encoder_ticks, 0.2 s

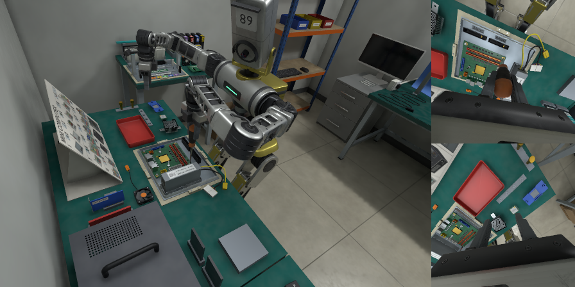R joints 97 77 -76 120 -78 107 74, 341 -330 220, 0 0 -100, -50 -87 0, 52. L joints 103 25 -87 123 105 -91 -73, 298 42 189, 1 0 -100, -16 99 0, 29. Torso joints 370. Base. Camera 677 675 777, -47 -60 -64, -84 52 13
3149,2928,1189,3413,1162,3270,2895,52,3222,2333,1061,3447,3238,1014,1221,29,370,0,0,2048

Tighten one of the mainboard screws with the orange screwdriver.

3149,2928,1189,3412,1163,3272,2895,52,3198,2333,1078,3449,3224,999,905,19,369,0,0,2048
